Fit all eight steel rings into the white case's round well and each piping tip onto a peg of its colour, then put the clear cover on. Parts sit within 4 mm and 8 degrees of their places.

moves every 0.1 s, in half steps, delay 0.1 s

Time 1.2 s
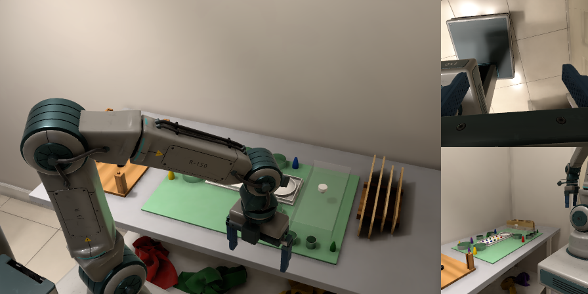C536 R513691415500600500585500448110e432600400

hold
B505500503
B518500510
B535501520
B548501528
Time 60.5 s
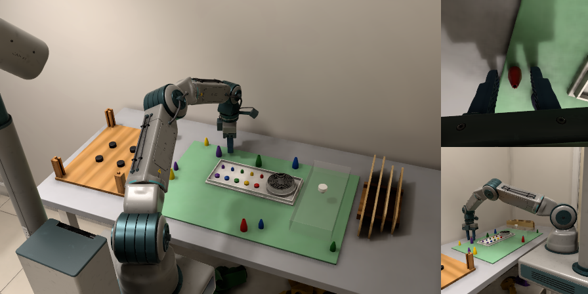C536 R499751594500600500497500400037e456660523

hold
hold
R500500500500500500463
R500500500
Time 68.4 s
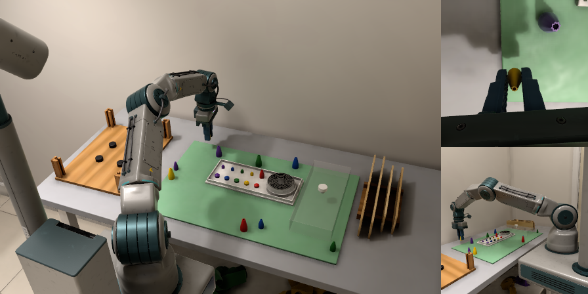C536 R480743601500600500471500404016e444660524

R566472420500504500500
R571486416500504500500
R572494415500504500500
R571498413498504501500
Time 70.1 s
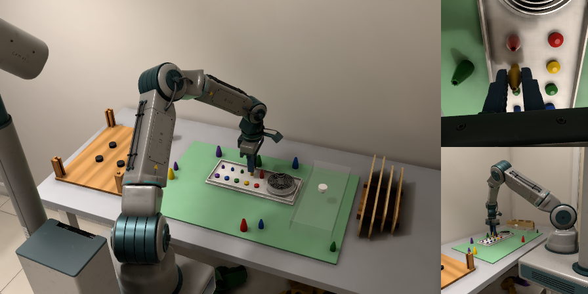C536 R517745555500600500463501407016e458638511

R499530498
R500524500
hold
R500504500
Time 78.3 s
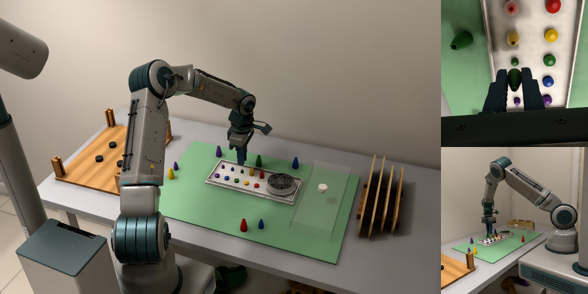C536 R509741559500600500463500407016e452635509

R502516499
hold
hold
hold
R500512500
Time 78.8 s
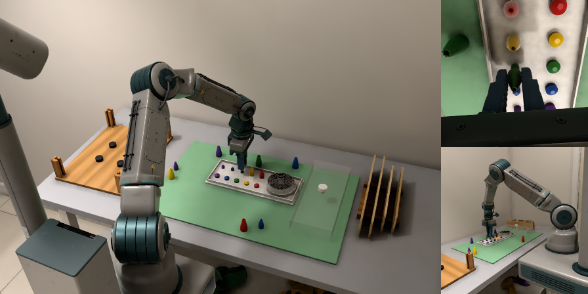C536 R509745559500600500463501407016e453637511

R500524500
R500530500
R500524500
R500514500
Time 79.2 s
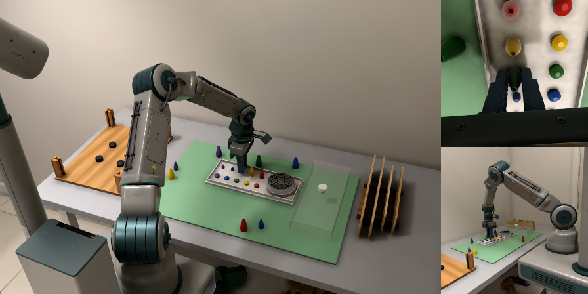C536 R509748559500600500463500407016e454639512

hold
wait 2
R502502499500500500510
R502502499500500500507
hold
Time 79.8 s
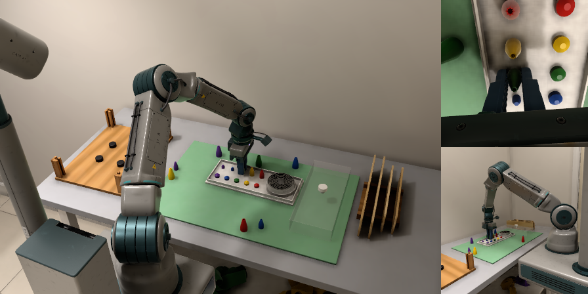C536 R509750559500600500463500407023e454640513

hold
R500496500
R500478500
R500454500
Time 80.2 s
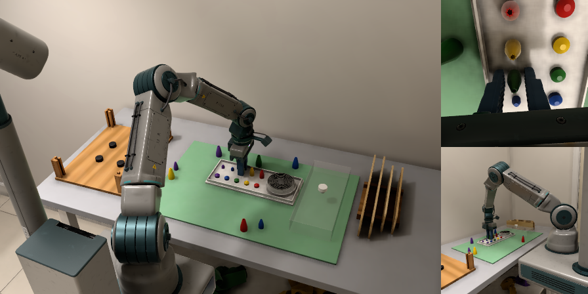C536 R509750559500600500463500407023e454640513

R500424500
R501410492
R508426460
R515456420
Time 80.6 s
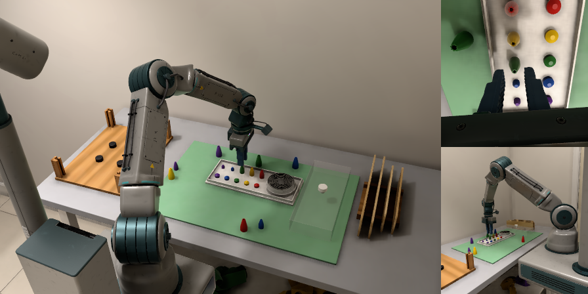C536 R509737559500600501463501407023e452633508

R521482397
R520492393498500501514
R520498393e508462457
R520498393e508466457
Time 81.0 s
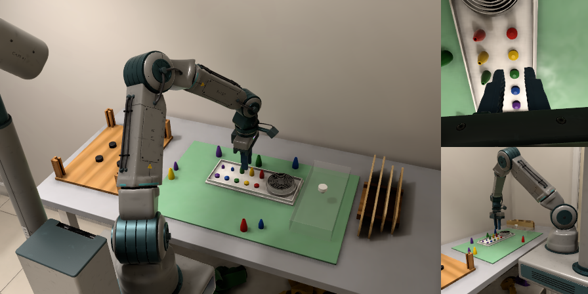C536 R512731541500600501463501407027e453623498

R520500393
R522500391
R523504393
R520508395
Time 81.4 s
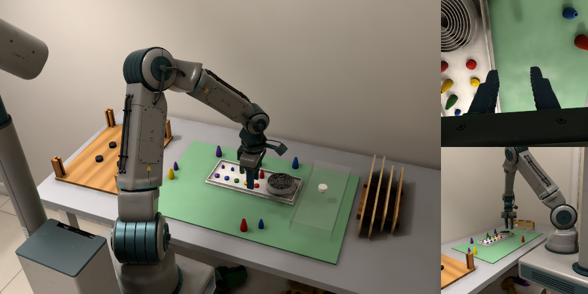C536 R517731519500600500463500407037e456616488

R520518401
R517528416
R511534447
R505532478
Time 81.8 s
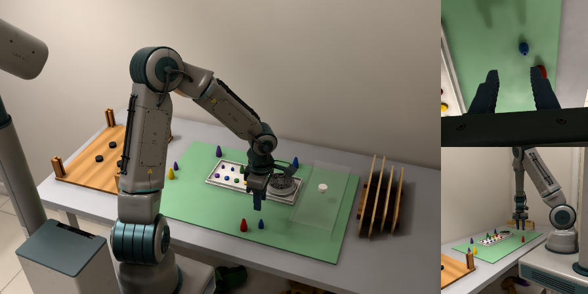C536 R520734499500600500463500407037e461613481

R500522497
hold
hold
hold
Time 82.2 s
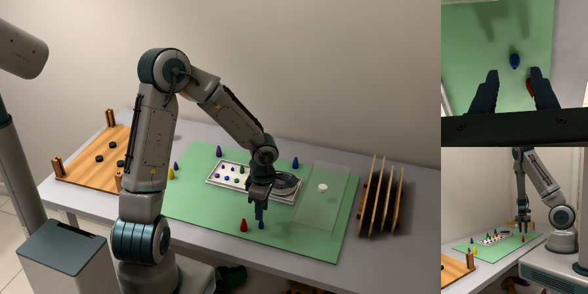C536 R521739496500600500463500407037e464614483

R500516500
R500534500
R500550500
R500554500
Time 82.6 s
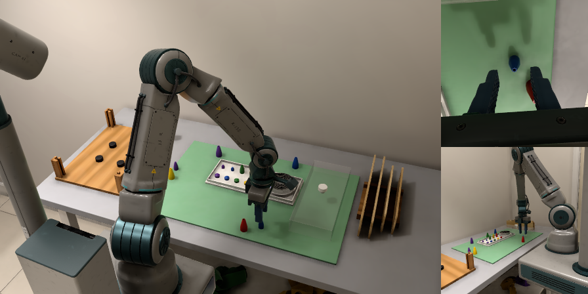C536 R521742496500600500463500407037e466615485

R500544500
R500530500
R500514500
hold
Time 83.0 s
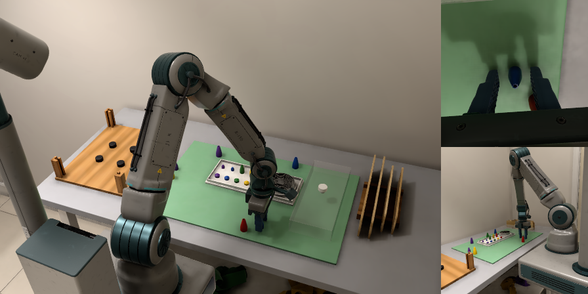C536 R521751496500600500463500407037e471620489

hold
R500500500502500499463
hold
R502500499500500500500
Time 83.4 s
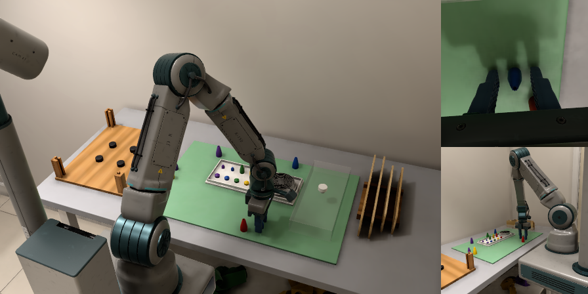C536 R521752496500600500463500407032e472620489

hold
R500496500
R498480501
R498460504
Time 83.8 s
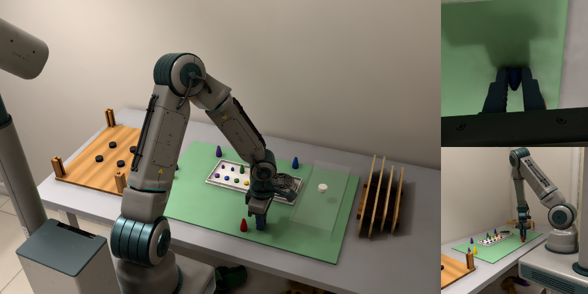C536 R521752496500600500463500407016e472620489

R493440524
R485430548
R476440574
R471458591e448504519
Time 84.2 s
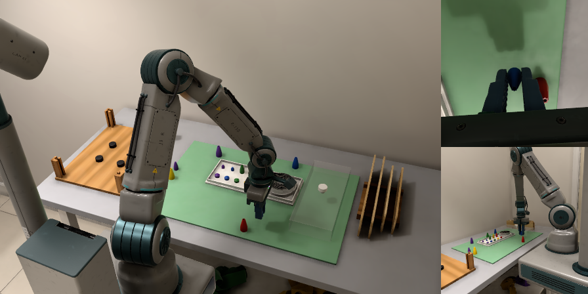C536 R520741501500600500463500407016e464615485

R471478599
R469490604
R467496605
R467500605
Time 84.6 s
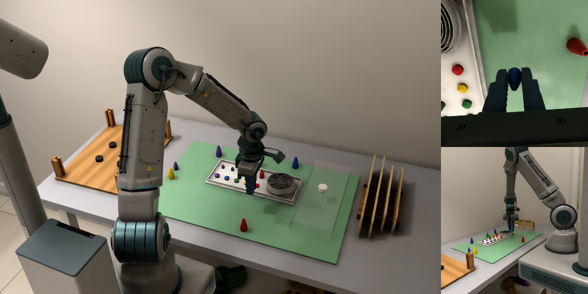C536 R514735520500600500463500407016e455617491

R469502604
R469502604
R469506604
R469514601
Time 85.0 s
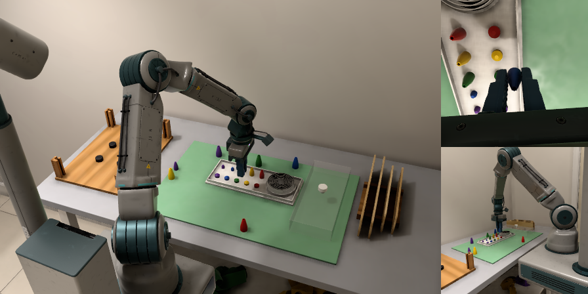C536 R507735541500600500463500407016e450624499

R470528592
R477538579
R487540550
R495534522
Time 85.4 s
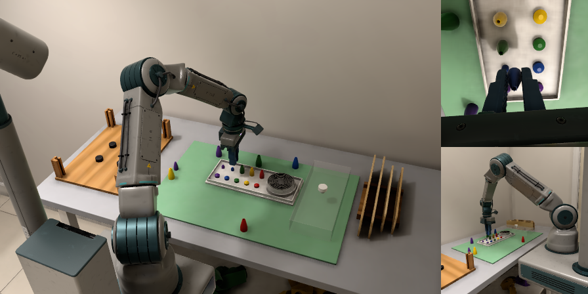C536 R502739558500600500463500407016e448634508

R500520503
hold
R500500500
hold
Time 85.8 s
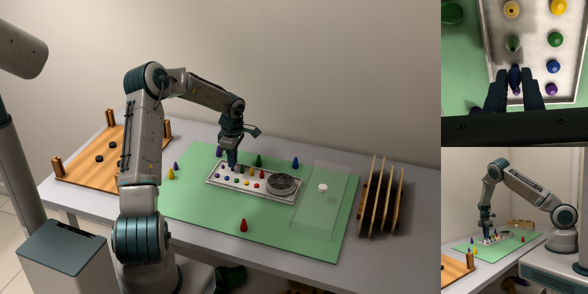C536 R501745563500600500463500407016e449637511

hold
R499512498
R497524500
R497528500
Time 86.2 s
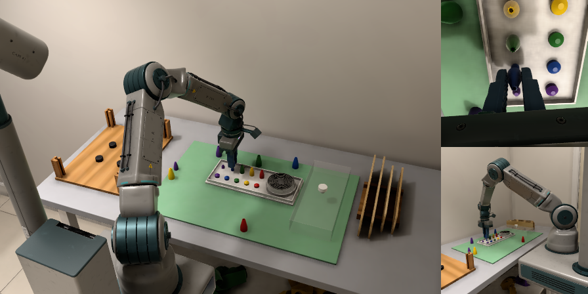C536 R501746563500600500463500407016e449637511

R500524500
Re496512508
hold
R500500500
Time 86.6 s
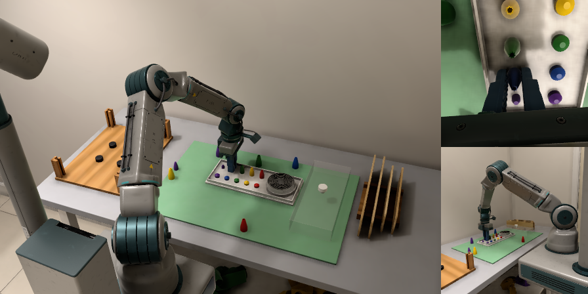C536 R501750563500600500463500407016e449640513

hold
hold
R500500500500500500510
R500500500500500500507
hold
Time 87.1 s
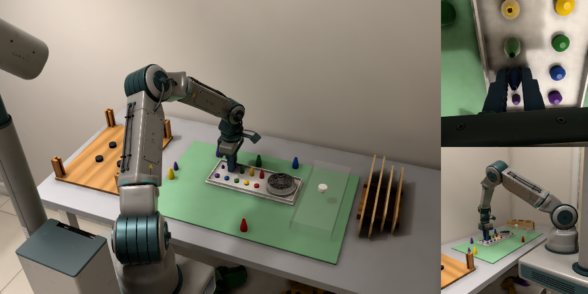C536 R501750563500600500463500407023e448640513

hold
R500488500
R500466500
R494438499
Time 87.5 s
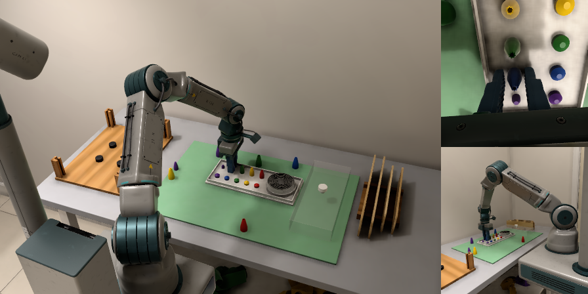C536 R501749563500600500463500407023e448640513

R483418501
R457424504
R422452510
R396482513499500498510
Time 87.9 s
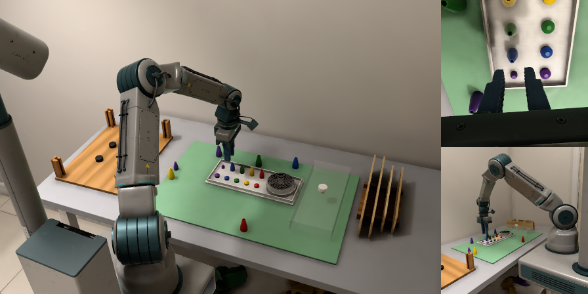C536 R498737563500600500463500407023e444632507

R385496514
R384500513
R386502513
R389508513e440504487
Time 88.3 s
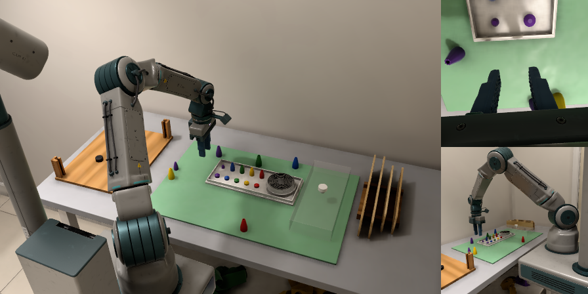C536 R475733566501600500463500407033e432629503

R396516513e444510492
R417524509e457514499
R450526505e477514503
R478524502e489510506
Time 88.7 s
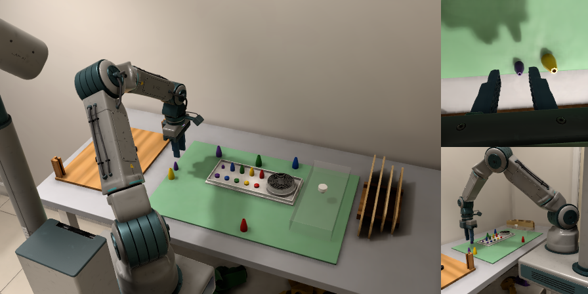C536 R454736569501600500463500407033e421631501

Re497506505
hold
hold
hold
